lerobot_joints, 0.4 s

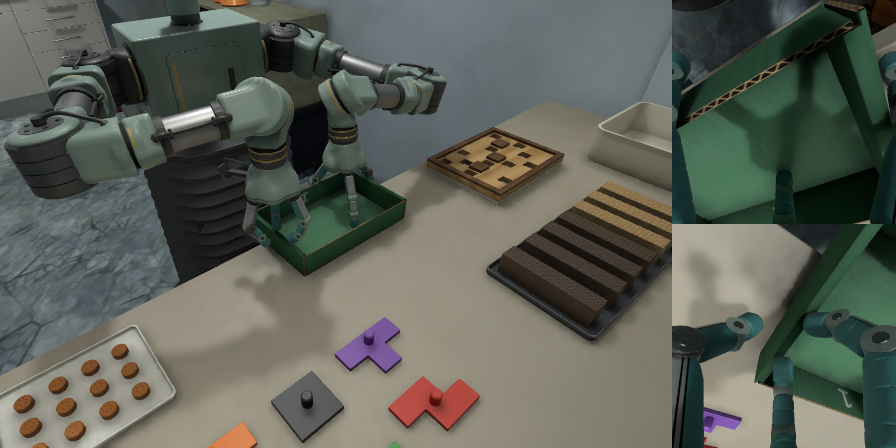R joints 93 22 -86 102 -125 116 128, 464 -54 884, 0 0 -100, -8 100 0, 38, tips 0 -28 147, 24 12 145, -24 13 145. L joints 75 38 -72 128 -146 132 133, 393 154 831, 5 1 -100, -8 100 1, 142, tips 0 82 147, 71 -41 147, -71 -40 146. Torso joints 249. Base. Camera 1007 -313 1364, -64 46 -61, 59 81 -1
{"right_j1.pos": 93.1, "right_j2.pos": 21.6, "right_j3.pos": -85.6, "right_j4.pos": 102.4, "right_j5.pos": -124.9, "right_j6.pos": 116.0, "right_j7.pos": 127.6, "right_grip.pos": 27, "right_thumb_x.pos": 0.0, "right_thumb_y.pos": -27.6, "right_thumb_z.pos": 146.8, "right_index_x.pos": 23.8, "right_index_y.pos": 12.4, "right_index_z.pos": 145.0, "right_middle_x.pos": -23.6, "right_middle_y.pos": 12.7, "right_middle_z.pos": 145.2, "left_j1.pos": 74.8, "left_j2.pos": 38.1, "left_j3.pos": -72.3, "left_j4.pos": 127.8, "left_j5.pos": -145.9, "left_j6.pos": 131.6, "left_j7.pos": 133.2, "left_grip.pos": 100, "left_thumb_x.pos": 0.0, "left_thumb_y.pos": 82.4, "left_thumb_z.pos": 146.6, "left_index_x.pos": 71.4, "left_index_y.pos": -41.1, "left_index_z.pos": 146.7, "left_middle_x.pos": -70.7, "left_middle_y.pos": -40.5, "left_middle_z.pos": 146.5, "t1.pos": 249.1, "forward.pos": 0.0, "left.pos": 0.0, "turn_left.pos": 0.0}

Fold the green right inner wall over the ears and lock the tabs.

{"right_j1.pos": 92.9, "right_j2.pos": 21.6, "right_j3.pos": -86.1, "right_j4.pos": 102.0, "right_j5.pos": -125.0, "right_j6.pos": 115.9, "right_j7.pos": 127.1, "right_grip.pos": 29, "right_thumb_x.pos": 0.0, "right_thumb_y.pos": -27.6, "right_thumb_z.pos": 146.8, "right_index_x.pos": 24.8, "right_index_y.pos": 15.4, "right_index_z.pos": 148.3, "right_middle_x.pos": -25.5, "right_middle_y.pos": 15.7, "right_middle_z.pos": 148.5, "left_j1.pos": 75.3, "left_j2.pos": 37.2, "left_j3.pos": -72.8, "left_j4.pos": 122.9, "left_j5.pos": -142.2, "left_j6.pos": 132.4, "left_j7.pos": 130.0, "left_grip.pos": 92, "left_thumb_x.pos": 0.0, "left_thumb_y.pos": 74.3, "left_thumb_z.pos": 149.5, "left_index_x.pos": 68.4, "left_index_y.pos": -39.8, "left_index_z.pos": 146.9, "left_middle_x.pos": -55.3, "left_middle_y.pos": -35.3, "left_middle_z.pos": 151.2, "t1.pos": 248.1, "forward.pos": 0.0, "left.pos": 0.0, "turn_left.pos": 0.0}
